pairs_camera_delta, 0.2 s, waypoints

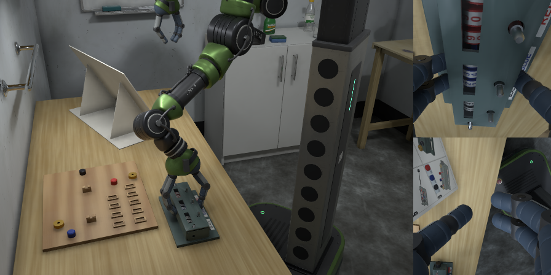R -131 -354 1491, 4 88 47, 85 -28 45, 18, tips 0 -18 146, 12 17 147, -12 17 147. L -52 178 1096, 8 98 20, 95 -13 28, 54, tips 0 36 145, 12 -36 146, -12 -36 147. Base. Camera 710, 1 -88 -47

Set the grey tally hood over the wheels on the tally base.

R: position x=+0 y=+0 z=+0 grip=+1 thumb thumb_x=+0 thumb_y=+0 thumb_z=+0 index index_x=+0 index_y=+0 index_z=+0 middle middle_x=+0 middle_y=+1 middle_z=+0 | L: position x=+0 y=+1 z=+1 rotation rx=+0.1 ry=+0.0 rz=+0.1 grip=-14 thumb thumb_x=+0 thumb_y=-3 thumb_z=+0 index index_x=+0 index_y=+4 index_z=+0 middle middle_x=+0 middle_y=+4 middle_z=+0 | base forward=+0 left=+0 turn_left=+0.0
